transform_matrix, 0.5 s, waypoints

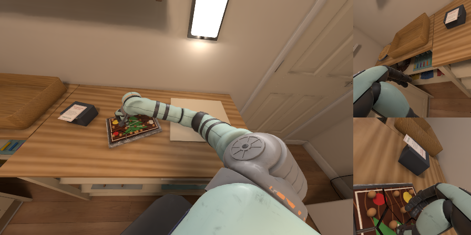R 569 -149 83, 0 0 -100, 96 27 0, 24, tips 13 21 105, 20 58 105, 5 58 106. L 375 418 302, 0 0 -100, -100 0 0, 81, tips 13 10 103, 18 -89 104, 3 -90 105. Base. Head -42 42. Camera 125 -55 577, 46 -50 -73, -67 -74 9
right matrix: -0.275 0.962 0.000 0.569 0.962 0.275 0.000 -0.149 0.000 0.000 -1.000 0.083; gripper: 0.024; thumb: 0.013 0.021 0.105; index: 0.020 0.058 0.105; middle: 0.005 0.058 0.106
left matrix: -0.001 -1.000 -0.002 0.375 -1.000 0.001 -0.001 0.418 0.001 0.002 -1.000 0.302; gripper: 0.081; thumb: 0.013 0.010 0.103; index: 0.018 -0.089 0.104; middle: 0.003 -0.090 0.105
base: 0.000 0.000 0.000
head: -0.737 0.727

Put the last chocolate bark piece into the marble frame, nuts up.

right matrix: -0.458 0.889 -0.003 0.542 0.889 0.458 0.004 -0.154 0.005 -0.001 -1.000 0.190
left matrix: -0.001 -1.000 -0.001 0.375 -1.000 0.001 0.000 0.418 0.000 0.001 -1.000 0.302
head: -0.736 0.727
